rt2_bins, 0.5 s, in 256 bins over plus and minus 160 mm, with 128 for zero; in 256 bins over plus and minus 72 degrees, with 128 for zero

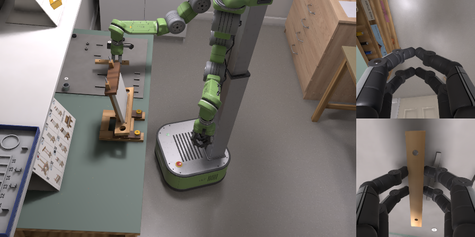R 468 -237 83, 2 -10 -99, 20 98 -10, 18, tips 19 -16 145, 18 18 145, -18 17 146, -18 -16 146. L 240 501 207, 0 0 -100, -88 47 0, 0, tips 19 6 146, 18 -7 146, -18 -7 146, -18 6 146. Base. Camera 787 1432 1579, -27 -60 -76, -95 30 10

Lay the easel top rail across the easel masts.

0 180 197 197 130 118 152 249 128 128 128 128 128 128 128 128 128 128 128 128 128 128 128 128 128 128 255 128 128 128 128 128 128 128 128 128 128 128 128 128 128 128
